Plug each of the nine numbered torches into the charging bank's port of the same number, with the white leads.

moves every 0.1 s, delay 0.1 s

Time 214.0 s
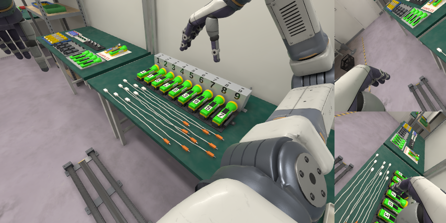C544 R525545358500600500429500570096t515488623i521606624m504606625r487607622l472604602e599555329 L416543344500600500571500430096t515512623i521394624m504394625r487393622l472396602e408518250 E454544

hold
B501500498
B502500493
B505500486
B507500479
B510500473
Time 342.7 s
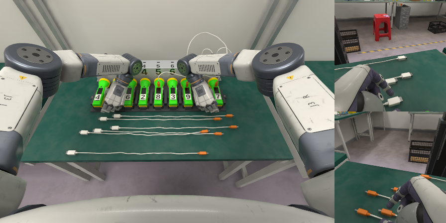C555 R556634348561579500500500400010t515529624i515565626m506543574r490540566l479539560e567559319 L432633349438579501501500600014t515474625i515433625m506456574r490460566l479461560e425558318 E500555

R500499499
hold
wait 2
R501503498 L498503497
R502507495 L496507494
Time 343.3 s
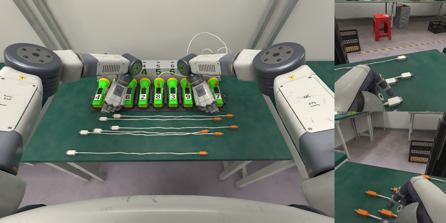C555 R556634348561579500500500400010t515529624i515565626m506543574r490540566l479539560e567559319 L432633349438579501501500600014t515474625i515433625m506456574r490460566l479461560e425558318 E500555

R504515490 L493513488
R506521487500501500500 L491519484
R507525486 L492525486
R506525488t500505500i501494500 L494527491t500494500i500505500
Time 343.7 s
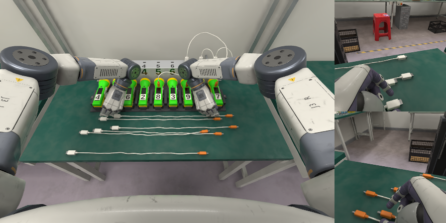C555 R557639345561579500500500400010t515529624i515565626m506543574r490540566l479539560e569561318 L429638346438579501501500600014t515474625i515433625m506456574r490460566l479461560e421560317 E500555

R503521492 L498522497
R502515497i501494500 L500516499t500494500i500505500
R500507500t500504500i501494500 L500508500t500495500i500505500
Rt499504500i500494500 Lt500495500i500505500
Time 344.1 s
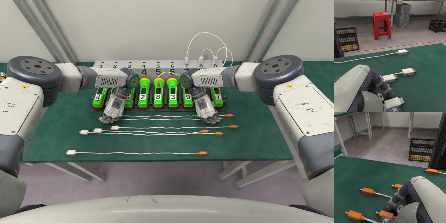C555 R559647341561579499499500400003t515533624i516559626m506543574r490540566l479539560e570566317 L428646343438579501501500600007t515468625i515437626m506456574r490460566l479461560e421565316 E500555

Rt499502500i500496499 Lt499497499i500503499
Rt500509498i501490497m500500499r500500499l500501499 Lt500492497i501507497m500500498r500499498l500499498
Rt500515495i502485494m501500497r500500497l501500497 Lt500487495i502511495m500500497r500500497l501500497
Rt501516495i503484494 Lt500486495i502511496
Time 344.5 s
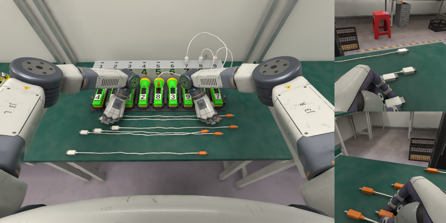C555 R559647342561579500499500400002t516534625i516557626m506543574r490540566l479539560e570567318 L428647343438579501501500600005t516468625i515439625m506456574r490460566l479461560e421566317 E500555

Rm500500497r500500497l501500497 Lt500487496m500500497r500500497l501500497
R500499500500501501500t501520493i504481492m500500497r500500497l501500497 L499498499t501482494i503514495m500500497r500500497
R500496500i503480492m500500497e501493501 L499493499500499499500i503515495m500500497l500500498
R500490500501502501500t501521492m500500497r500500497l500500498 L500482501502497497500t501484495i502513496m500500497r500500497l500500498
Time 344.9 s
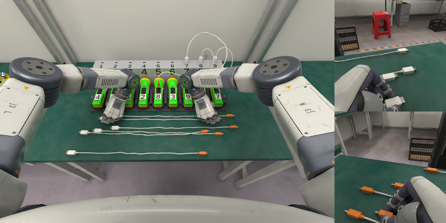C555 R559647342561579500499500400000t516534625i517556626m506543570r490540563l479539556e570567317 L428647343438579501501499600004t516467624i516440625m507456571r490460562l479461556e421566316 E500555

R501482500502502502500m500500497r500501497l500500498 L501469502505495495500t502487496i501512496m500500497l500500498e480473497
R502473500503503503500 L505459504508493493500t502490497i500511497m500500497r500499497l500499498e477466496
R503465501505505505500i493486493m500500497r500501497l500501498 L511452507510491490500t503488496i501513495m500500497l500499498e476464494
R504461503506507506500 L518451511511489489500t503486496i502515495m500500497r500499498
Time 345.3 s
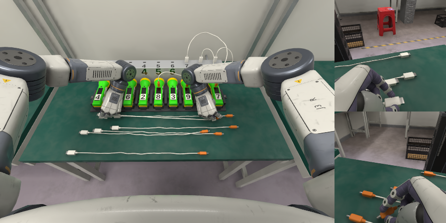C555 R559641341558581500496503400000t508539623i526550625m506544566r490541559l479539553e574560317 L429637344443582502495494600003t514466624i516439625m507456566r490460559l479460553e415557315 E500555

R504458504507508508500t505508497i497493496m500501498r500501498 L523453514511488488500t502488496i502513495r500499498l500499498
R505458506508508508500i500492496m500501498l500501499 L526455515511488488500t501493498i501507498m500499498
R504466505507507507500t507495504i499505503m500500510r500499509l500499508 L522464513509490490500r500499499l500499499
R502482503504504504500i499506503 L513480507r500498499
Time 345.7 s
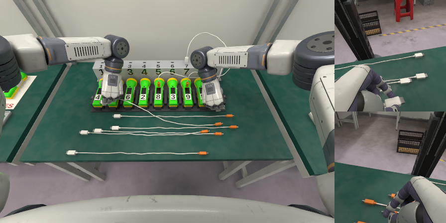C555 R560625343551586503486511402000t508547620i518544622m506544564r490542557l478540552e586549315 L438619349456589507479481596004t515467624i516440625m507456564r490459557l478459551e408547313 E500555

Rt507496504i499506503 L504495502502498498500t502492498
R500501501t507498502i499502501
Rt508499501i499500500m500500498r500500498l501501498
Rt507499500i500499500m500500497r500500497 Lt501492498
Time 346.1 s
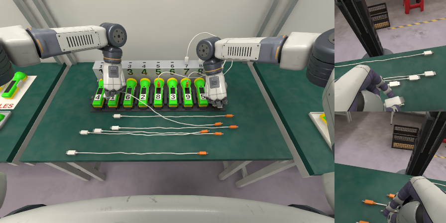C555 R560621344547588504482515403000t508545622i518547624m506544574r490540566l478539560e589547314 L441614351460591510473478594005t515467624i515439625m507455563r490457556l478458551e407544312 E500555

Ri501500500m500500497
Ri501501501m500500497r500500497l500500498
R499502500500499500500t506499501m500500497r500501498l500500498 L500500500
R498505499499497499500i501502501r500500498
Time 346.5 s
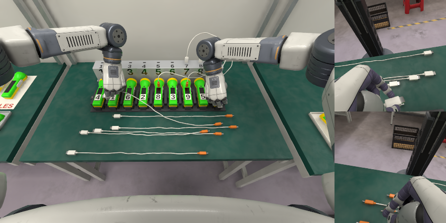C555 R560621344548588504482514403000t508545622i518546624m506544571r490540563l479540557e589547314 L441614351460591510473478594005t516467624i515439625m507455563r490457556l478458551e407545312 E500555

R497510496497494497500t505497501i501503501m500500499
R495516494496491495500t505496501i501506502m500500503r500500502l500500502
R493522493495488493500t504487502i499515503m500500505r500501503
R491527492494485492500t504490502i499514503m500500505r500501503l500500503
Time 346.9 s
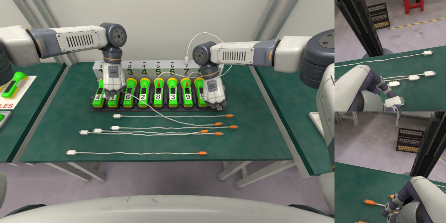C555 R560624343550586505489512401000t509544622i520546624m506544569r490540561l479540556e586549315 L441614351460591510473478594005t516467624i515439625m507455563r490457556l478458551e407544312 E500555

R491527491493485492500t503486501i498518502r500500502
R492524492494487492500t501497500i499508500
R494518494496490494500t501494500i499508499r500499501l500499501e479511504
R496512496497493496500i498504499r500499501
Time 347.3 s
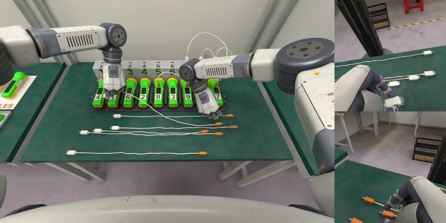C555 R557634340558581508509503400007t513531623i518561627m506544574r490541565l479540559e577556317 L441614351460591510473478594005t516467624i515439625m507455563r490457556l478458551e407544312 E500555

R499506498t501497500
hold
R500500500t501500501
Ri499500500
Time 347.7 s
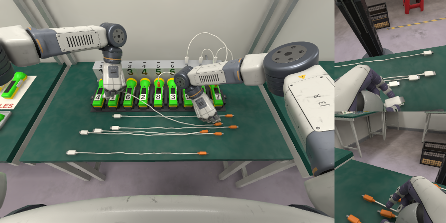C555 R556637339560579509515500401011t514528623i516565626m506544574r490540566l478539560e573558318 L441614351460591510473478594005t516467624i515439625m507455563r490457556l478458551e407544312 E500555

hold
hold
R502504497
R504509494
R507518490t501501500
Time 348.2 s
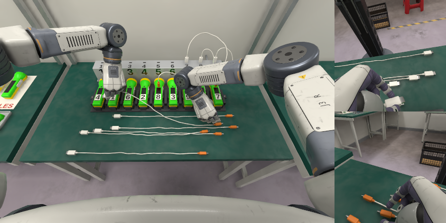C555 R556638338560579509515500401011t514528624i515565626m506544574r490540566l478539560e573558318 L441614351460591510473478594005t516467624i515439625m507455563r490457556l478458551e407544312 E500555

R508523489500500501500t500505500i500493500
R506522492
R503516497t500505500i501492500
R500509499t500505500i501492500
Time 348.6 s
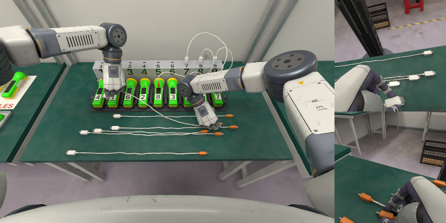C555 R558645335560580509515500401006t515532625i515561626m506544574r490540566l478539560e575563317 L441614351460591510473478594005t516467624i515439625m507455563r490457556l478458551e407544312 E500555

Rt500505500 Lt499492498
Rt500504499i501493498
Rt500511497i502487496m500500498r500501498l501501498
Rt500516495i503482494m500500497r500500497
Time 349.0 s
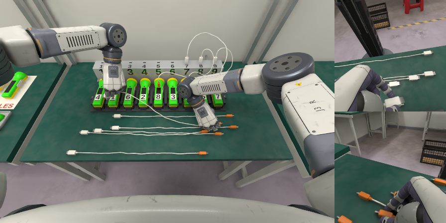C555 R558647335560580509515500401002t516533625i516557627m506544574r490540566l478539560e575564317 L441614351460591510473478594005t515467624i515439625m507455563r490457556l478458551e407544312 E500555

Rt500517495i503482494m500500497l501501497
Rm500500497r500500497
Rm500500497r500500497l500500498 Lt502492498
R501498501t501521492i503478491m500500497l500500498 L500496501501499499500
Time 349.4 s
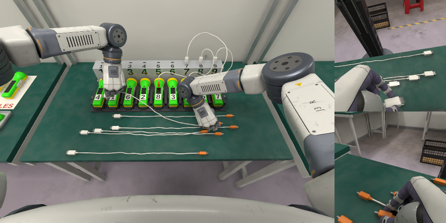C555 R558647335560580509515501401001t516534625i517555627m506544570r491540562l479540556e575564317 L441614351460591510473478594005t514467624i515439625m507455563r490457556l478458551e407545312 E500555

R501493501500501501500t501522492m500500497r500500497l500500498 L500490501
R501481501502503503500t501521493m500500497l500501498e511482500 L501478501503497497500
R501469500503505504500t502515496i502484494m500500497r499500497l500501498 L503467501505495495500
R502457502505507506500t502511497i500488496m500500497r499501498l500501498 L509462505508492491500
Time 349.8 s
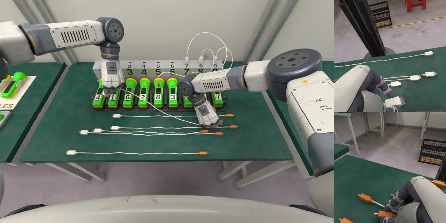C556 R558643335558581509512502401000t514534625i518555627m506544566r491540559l479540554e576561316 L441609351462592511470476592005t515467624i515439625m507455563r490457556l478458551e406543311 E500555

R503451504507509509500i500488496l500501498 L517465509510490489500
R505449508509511511500m500501498r500501499e536464488 L523472514511488488500e494487494
R507453509509512511500t503513496i502486495r500501499e535467485 L527479516511488488500
R507455510510513511500t503514496i503485495r500501499l500500499e532471484 L528483517512488487500
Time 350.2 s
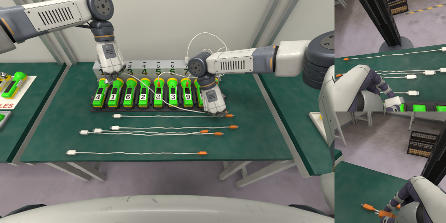C555 R560624337549586511499513401001t515534625i516556627m507544563r490541557l478542552e588549314 L448596355473594519453470583005t515467624i515439625m507455563r490457556l478458551e401537308 E500555

R507456510509513511500t503512497i502487496r500501499e531476482 L529485516512488487500
R507457511510513512500i502488496r500502499e530479481 L529486517512488487500t501490497i501510497
R506462511510512512500e527483481 L531487518512488487500t501492498i501507498r499500500
R507467512510512512500e524486482 L533489519512488487500t501491497i501509497
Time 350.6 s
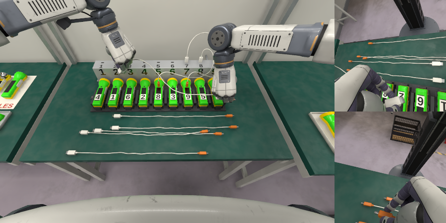C555 R562608341538591516479525405002t516532626i516554626m506545563r490543556l478542551e601539307 L460590362486594531436468569005t515467624i515439625m507455563r490457556l478458551e401535308 E500555

R507472512509512511500t501515495i501491497 L534492519512488487500t501489497i502511497
R507477514509513511500 L536494520512488487500t501487496i502512496
R507482515510513512500 L537496521512488487500t501485495i502514495
R507488515510512512500 L539499522512489488500t502484494i503516494
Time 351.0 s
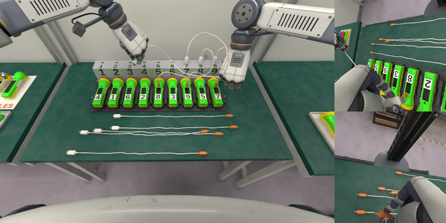C555 R564597346527594522460532414003t516531626i516553626m506545563r490543556l478542551e609534300 L474587370495590544420471552004t515466624i516439625m507455563r490457556l478458551e401536308 E500555

R507493516510512512500 L541501523512488487500t502483494i503517494e511505507
R507499517510512511500 L542504524512488487500e513506508
R507503518510512511500 L542506525513488487500e517506510
R507505518510512511500 L540510528513488487500e518509510
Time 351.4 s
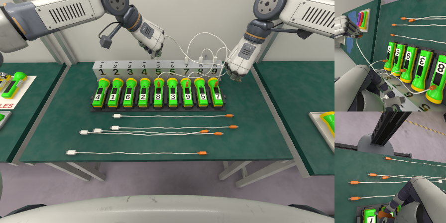C555 R566595353516593532441535427003t516531625i516553626m506545563r490543556l478542551e616536294 L490587380502582557409478534004t515466624i516439625m507455563r490457556l478458551e406538311 E500555

R507507518510512512500 L537513531513488487500
R506507518510513512500 L531520537512488488500
R506508518510513512500i501492497 L524527541512489488500
R506507518510512512500 L517533543511490489500
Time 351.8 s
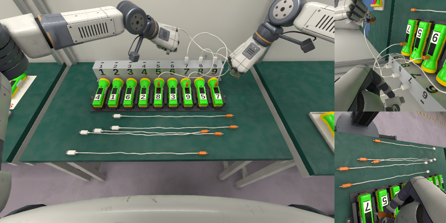C555 R568597360508591541425533443003t516531625i516553626m506545563r490543556l478542551e621540290 L504592393505572570402490517004t515466624i516439625m507455563r490457556l478458551e414542315 E500555

R506508518510512512500t501516495e509508491 L511537540510491490500e524528508
R506507516509511510500t501517495e510509488 L506537532509492492500
R505505514508510509500e508508490 L502538522507493494500
R504504510507507507500t502517495i502491497 L500532512505495495500
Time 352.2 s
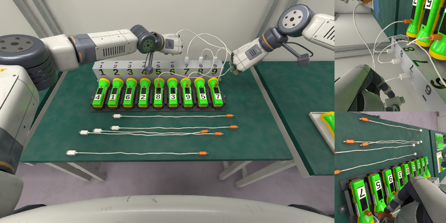C555 R571600367503586552413527460003t516532625i516553626m506545563r490543556l478542551e625544285 L509605407505562578400502504004t515466624i516439625m507455563r490457556l478458551e423553318 E500555

R502503507505505505500t502516495i502492497 L499525507504497497500t502484495i502516494
L499512504t502490497i502511497
R500500501501501501500i501492497 L499506502t501493498i501507498
hold
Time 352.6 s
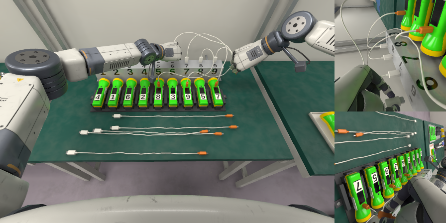C555 R571601370501583556409524467002t516532625i517553626m506545563r490543556l478542551e627546282 L509613410504559581400506501004t516466624i516439625m507455563r490457556l478458551e426561318 E500555

Lt501493498
hold
hold
L500502500500500501500
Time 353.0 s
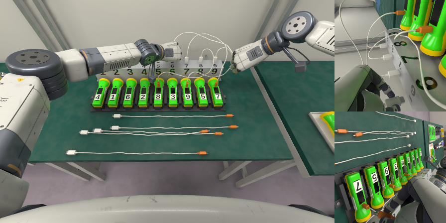C555 R571601370501583556409524467003t516532625i517553626m506545563r490543556l478542551e627546282 L509613410504559581400506501005t516466624i515439625m507455563r490457556l478458551e426561318 E500555

L501504500
L501506500500500502500
L500507501500500503500
L500507501
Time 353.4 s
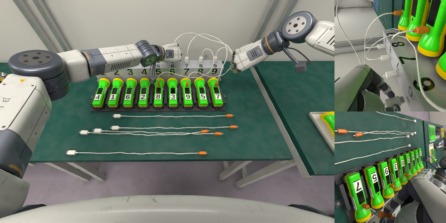C555 R571601370501583556409524467003t516532625i517553626m506545563r490543556l478542551e627546282 L509615410503559581400504501005t516466624i515439625m507455563r490457556l478458551e427562318 E500555

L500506500
L500505500500499500500
L499504501499499499500
L498504502495499499500e504496501
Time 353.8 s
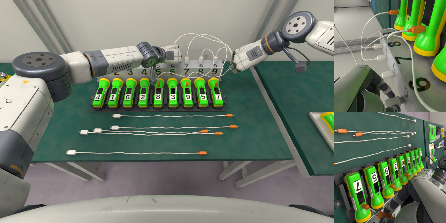C555 R571601370501583556409524467003t516532625i517553626m506545563r490543556l478542551e627546282 L509616410502559581400502500005t516466624i515439625m507455563r490457556l478458551e428563318 E500555

L498503503493499499500t501491498i502510497
L499504502498499499500t501489497i502512496
L501506498505500500500t501487496i502513495
L500505496508500500500t502486495i502515495
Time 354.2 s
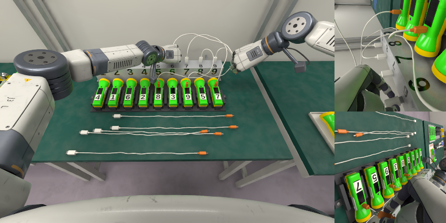C555 R571601370501583556409524467003t516532625i517553626m506545563r490543556l478542551e627546283 L508617411502561579400504499004t515466624i516439625m507455563r490457556l478458551e429562319 E500555

L500504498503500500500t503484494i503516494
L499502502498500500500t504483494i503517494
L499501503497500500500
hold
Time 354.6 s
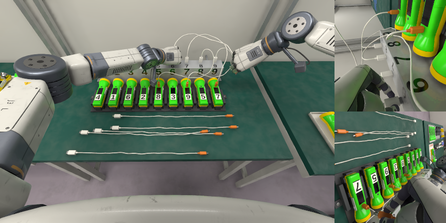C555 R572601370501583556409524467003t516532625i517553626m506545563r490543556l478542551e628546283 L509617410502559581400504500004t515466624i516439625m507455563r490457556l478458551e428564318 E500555

hold
hold
hold
hold
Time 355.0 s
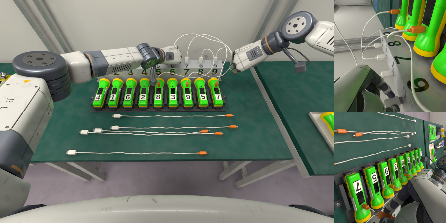C555 R571601370501583556409524467003t516532625i517553626m506545563r490543556l478542551e628546283 L509617410502559581400505499004t515466624i516439625m507455563r490457556l478458551e428562319 E500555

L500503501496499500500
L499503503493498500500
L498503505491498499500
L498505505491498499500e508500501
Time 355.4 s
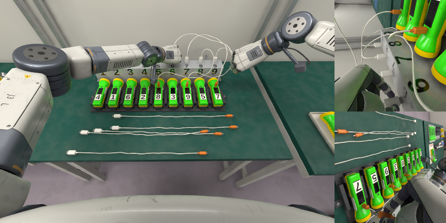C555 R571601370501583556409524467003t516532625i517553626m506545563r490543556l478542551e627546283 L509617411501563577400505498004t515466624i516439625m507455563r490457556l478458551e430559320 E500555

L498506503497498499500e505496501
L499507498503500500500e503488502
L502510494506502500500e494505499
L501509495507501500500e486527494
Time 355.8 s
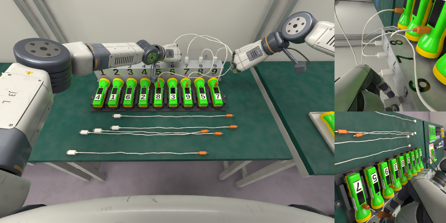C555 R571601370501583556409524467003t516532625i517553626m506545563r490543556l478542551e627546283 L509617411502564577400506497004t514466624i516439625m507455563r490457556l478458551e432556320 E500555

L499508498507499500500t506484495e485542491
L497506499508499500500
hold
L498505502500500501500
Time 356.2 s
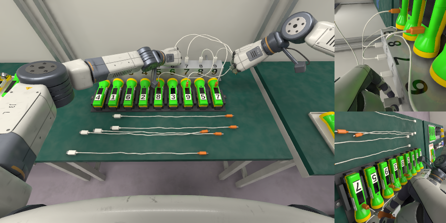C555 R571601370501583556409524467003t516532625i517553626m506545563r490543556l478542551e628546283 L509618410502556583400507498003t514465624i516439625m507455563r490457556l478458551e427568317 E500555

L498504504496499501500
hold
hold
hold
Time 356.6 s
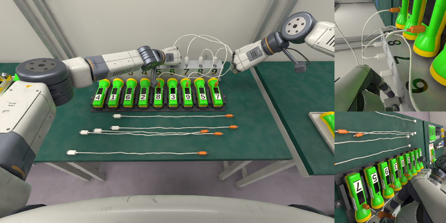C555 R571601370501583556409524467003t516532625i517553626m506545563r490543556l478542551e627546283 L508618410501558581400506497004t515466624i516439625m507455563r490457556l478458551e427566318 E500555

hold
hold
hold
L499503501
L500501501t504488497i502513496
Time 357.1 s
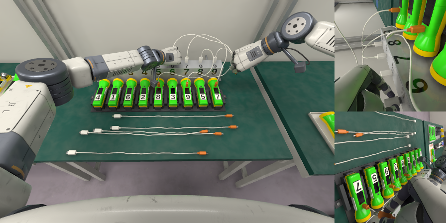C555 R571601370501583556409524467003t516532625i517553626m506545563r490543556l478542551e627546283 L508618410501558581400506497004t515466624i516439625m507455563r490457556l478458551e427566318 E500555

L500500501t501496499i500504499
L501499500t500501500i500499500
Lt500503500i500497500
L500497501t500503500i500496500
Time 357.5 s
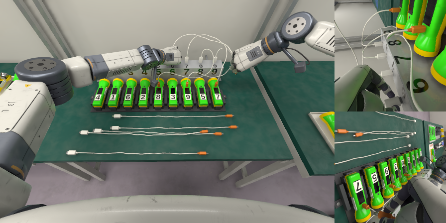C555 R571601370501583556409524467003t516532625i517553626m506545563r490543556l478542551e627546282 L509618410501559581400506497006t515468624i515438625m507455563r490457556l478458551e427566318 E500555

L500491502
L501484504t500495500i500504500m499501512r500503510l501502509
L501484504t500495500i500504500
L501487503t500495500i500505500l501502507
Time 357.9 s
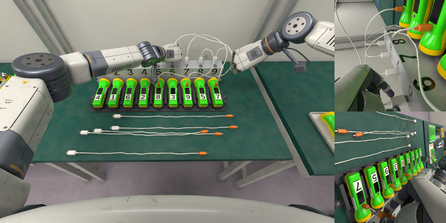C555 R571601370501583556409524467003t516532625i517553626m506545563r490543556l478542551e627546282 L509614411501559581400506497006t515468624i515437625m506457568r490459560l478460555e427563318 E500555

Lt500498499m500500503
Lt501493498i501508498m500500498r500499499l500500499
Lt501488496i502512496m500500497r500500497l501500497
Lt500498501i501504501m500500501r500500501l500500501
